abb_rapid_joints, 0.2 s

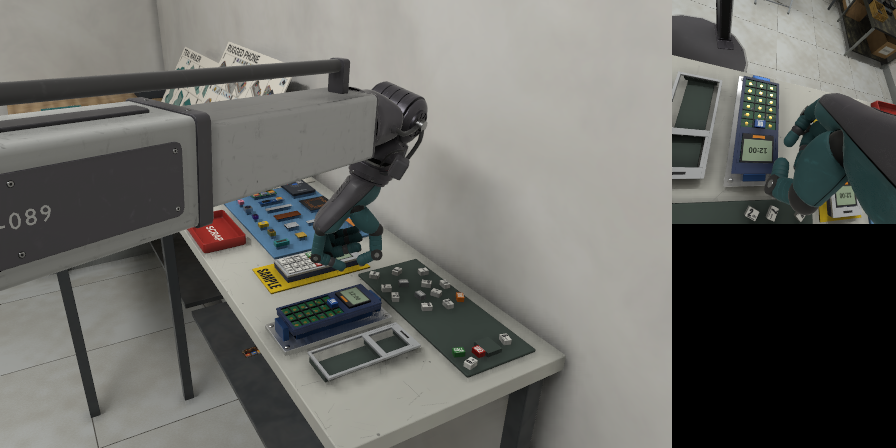R joints -8 85 238 13 -103 -125, 694 111 66, 12 -27 -95, -70 66 -28, 3, tips 18 32 104, 18 64 105, 7 36 87, -8 32 78, -19 33 70. Torso joints 698. Base. Camera 176 -379 479, 63 64 -43, 72 -70 1
MoveAbsJ [-8.2,85.1,238.4,13.3,-102.6,-124.9], vmax, fine, tool0;
g_MoveTo 2.6;
Set_thumb [17.6,32.2,104.0];
Set_index [18.3,63.7,104.8];
Set_middle [6.6,36.0,86.8];
Set_ring [-8.3,31.5,78.2];
Set_little [-18.6,32.8,70.3];
Set_torso [697.5];
Set_base [0.0,0.0,0.0];

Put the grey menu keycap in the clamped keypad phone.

MoveAbsJ [-5.2,85.1,244.7,20.3,-97.3,-112.5], vmax, fine, tool0;
g_MoveTo 2.3;
Set_thumb [17.5,32.0,104.1];
Set_index [18.2,63.8,104.8];
Set_middle [6.6,36.0,86.9];
Set_ring [-8.2,31.4,78.0];
Set_little [-18.4,32.9,70.6];
Set_base [-0.3,0.0,0.0];
